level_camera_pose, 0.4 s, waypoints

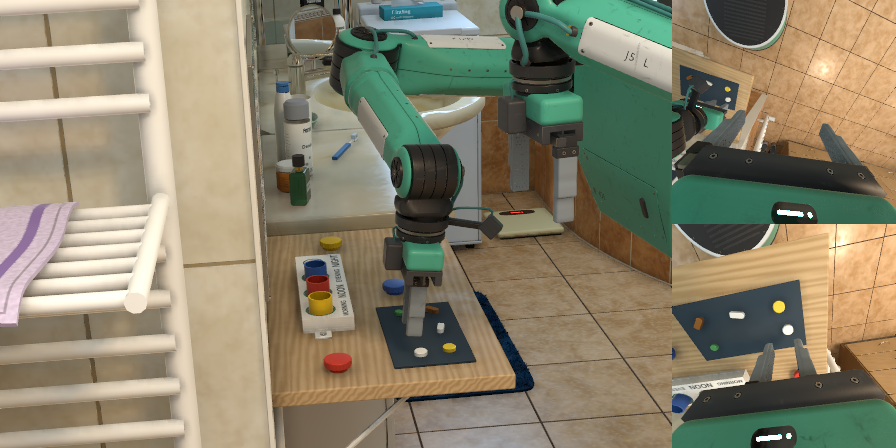R 73 610 1349, -11 99 0, 8 1 -100, 30. L 209 381 1167, 0 100 0, 23 0 -97, 110. Camera 661, -2 33 94, 100 5 0
R518652587489599500508501400030 L552595542500600500523500403110

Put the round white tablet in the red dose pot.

R520655585489599500508501400030
